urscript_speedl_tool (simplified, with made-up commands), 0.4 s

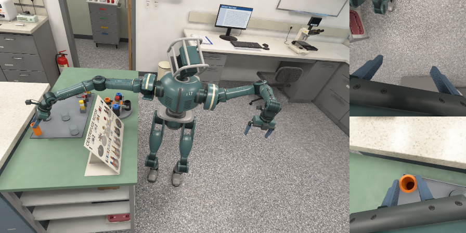R -761 939 880, -53 79 -32, -53 -1 85, 38. L 574 749 778, 0 100 0, 100 0 -9, 110. Base. Camera 1034, 9 65 75, 99 -13 0

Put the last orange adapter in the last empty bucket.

right: speedl(in_tool([0.066, 0.001, -0.084, 0.00, 0.00, 0.00]), a=5)
right: rq_move(190)
left: speedl(in_tool([0.000, 0.000, 0.000, 0.00, 0.00, 0.00]), a=5)
left: rq_move(0)
set_base([0.000, 0.000, 0.000])
